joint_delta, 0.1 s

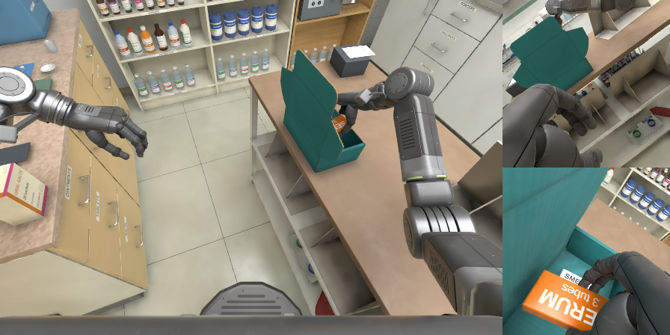R joints 38 22 -7 79 46 -84 -15, 569 -245 946, -9 17 -98, 90 43 -1, 48, tips 15 14 124, 24 77 126, 7 77 125, -10 42 56, -22 42 51. L joints 39 61 -32 92 117 -81 -60, 409 280 1019, -9 -27 -96, -18 95 -25, 23, tips 15 -28 124, 24 -66 125, 7 -66 125, -10 -40 66, -21 -40 59. Torso joints 372. Base. Head 0 55. Camera 66 1 1453, 57 0 -82, 0 -100 0

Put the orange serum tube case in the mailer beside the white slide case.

R481485496451494562464485t501511499i499494499m499495499r500499500l501499500 L499501501501501501500499t500500500i500501500r500500500l500500500 B500500500
